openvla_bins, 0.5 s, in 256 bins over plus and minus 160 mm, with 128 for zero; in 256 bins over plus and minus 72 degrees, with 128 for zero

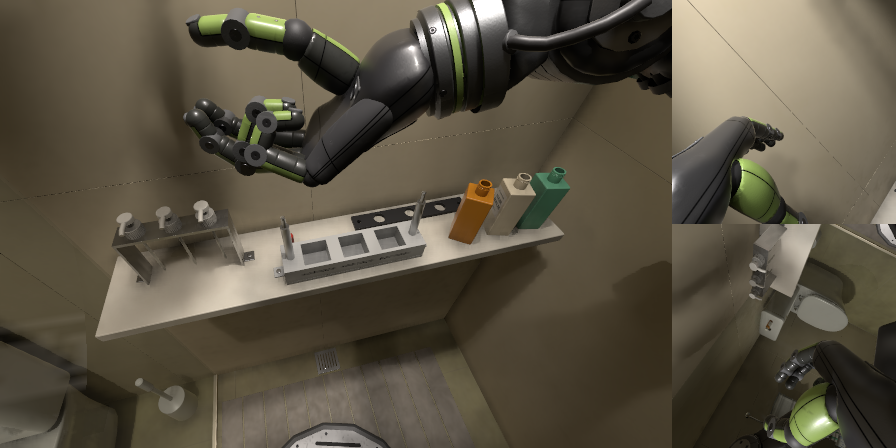R -83 -96 201, -95 -23 -19, -30 67 68, 39, tips 15 20 124, 24 74 126, 6 74 125, -10 40 66, -22 39 59. L -109 -326 122, 5 45 89, -20 88 -44, 96, tips 15 12 123, 21 -106 124, 4 -106 125, -13 -107 122, -28 -104 102. Base. Head 2 49. Camera 529, 0 -66 -75

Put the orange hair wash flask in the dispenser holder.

180 71 211 71 154 190 102 128 128 128 128 128 128 128 128 128 128 128 128 128 128 128 128 128 128 128 128 128 255 128 128 128 128 128 128 128 128 128 128 128 128 128 128 128 128 128 128 128 128
